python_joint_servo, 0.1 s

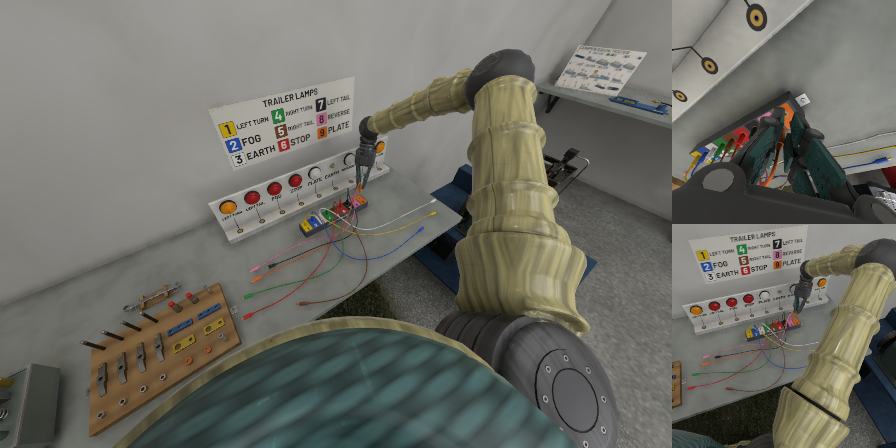R joints 115 42 25 74 -37 -68 -138, 787 -489 106, -25 22 -94, -67 -74 1, 11. Torso joints 700. Base. Head -26 49. Camera 121 -36 746, 59 -29 -76, -44 -90 0
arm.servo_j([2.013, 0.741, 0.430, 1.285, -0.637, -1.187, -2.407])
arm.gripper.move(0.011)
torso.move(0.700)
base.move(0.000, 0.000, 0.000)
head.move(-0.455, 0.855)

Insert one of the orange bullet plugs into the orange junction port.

arm.servo_j([1.998, 0.737, 0.435, 1.282, -0.634, -1.174, -2.409])
arm.gripper.move(0.000)
head.move(-0.452, 0.855)
